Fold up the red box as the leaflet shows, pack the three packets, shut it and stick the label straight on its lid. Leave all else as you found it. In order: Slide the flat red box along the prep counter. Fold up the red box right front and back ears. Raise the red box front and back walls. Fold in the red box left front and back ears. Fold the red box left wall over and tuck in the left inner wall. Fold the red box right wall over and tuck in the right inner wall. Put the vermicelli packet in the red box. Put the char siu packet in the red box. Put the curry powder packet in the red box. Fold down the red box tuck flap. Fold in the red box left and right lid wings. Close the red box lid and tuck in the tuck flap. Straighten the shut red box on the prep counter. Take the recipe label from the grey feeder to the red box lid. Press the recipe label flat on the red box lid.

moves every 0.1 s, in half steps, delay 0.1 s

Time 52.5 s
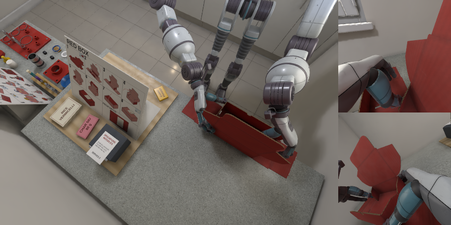C568 R558681319580534450448496415119t523482648i531640644m507640649e491651475 L606677280474589462420502560058t521483653i530404654m506404655e666667404

L589458509487510501500e598500527
Rt495531505i500483506m499483503 L595446511484512501500e603496531
L593448517484512501500e604494539
L586472538484514501500t500499500e609498564
Rt494530504i500483505 L573498559482514502500e609500589
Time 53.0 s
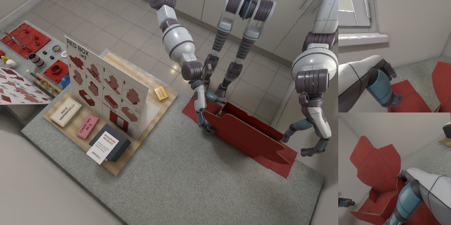C568 R558681319580534450448497415119t522482648i531640645m508640649e491651475 L629665285468583453427510568055t522480653i530404654m506404655e692666414

L546530564486510502500
L516546550492506501500
Rt494528504m499483503 L484552523
L466552500503500500500
L458536473510496497500e451508465
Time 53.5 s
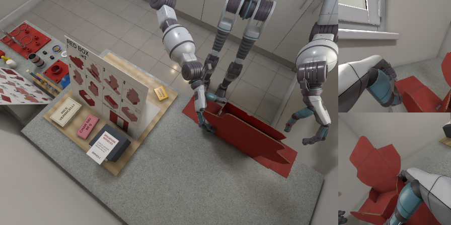C568 R558681319580534450448497415119t522482648i532640644m508640649e491651475 L632675294465579450431514571055t522480653i530404654m506404655e700668429

Rt493529504 L456518455516492494500e437502433
L449504452522488493500e415498416
L440506463529484491500e398496416
L432504482532482489500e392492421
L431502500534482487500e393488432
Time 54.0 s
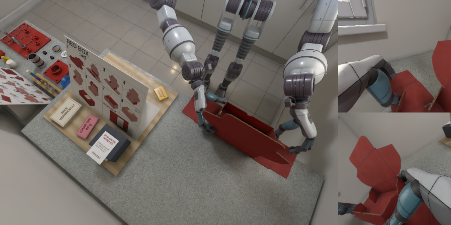C568 R558681319580534450447497415119t521482648i531640644m508640649e491651475 L619678286475590464423505564053t520478653i530404654m506404655e678668410

L437500520533484484500e404486445
L440502536533486481500t504508501e415486455
Rt502532505i499484505m499484503 L444502551534492480500t504517502
L459502554531494477500t503517501i500501500
L484496537522498483500t501510500
